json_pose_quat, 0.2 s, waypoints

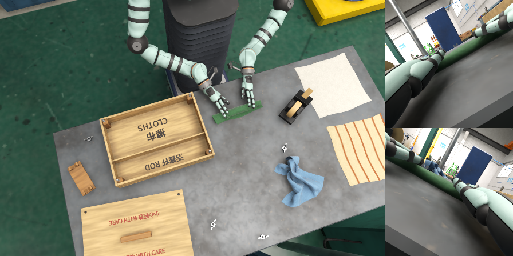R 506 -53 819, 46 36 -81, 87 -2 49, 26, tips 47 87 63, 22 121 81, 5 131 83. L 503 53 819, 46 -35 -81, -87 -3 -49, 26, tips 46 -87 63, 22 -121 81, 5 -131 83. Base. Camera 958 -358 2091, -29 10 -95, 31 95 1
{"right": {"position": [0.506, -0.053, 0.819], "rotation": [0.050, 0.647, 0.697, 0.304], "gripper": 0.026, "thumb": [0.047, 0.087, 0.063], "index": [0.022, 0.121, 0.081], "middle": [0.005, 0.131, 0.083]}, "left": {"position": [0.503, 0.053, 0.819], "rotation": [0.051, -0.650, 0.696, -0.301], "gripper": 0.026, "thumb": [0.046, -0.087, 0.063], "index": [0.022, -0.121, 0.081], "middle": [0.005, -0.131, 0.083]}, "base": [0.000, 0.000, 0.000]}

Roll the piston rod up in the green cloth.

{"right": {"position": [0.516, -0.053, 0.817], "rotation": [0.048, 0.648, 0.697, 0.302], "gripper": 0.024, "thumb": [0.046, 0.087, 0.063], "middle": [0.004, 0.128, 0.086]}, "left": {"position": [0.512, 0.053, 0.817], "rotation": [0.048, -0.651, 0.696, -0.299], "gripper": 0.024, "thumb": [0.047, -0.088, 0.063], "middle": [0.004, -0.127, 0.087]}}
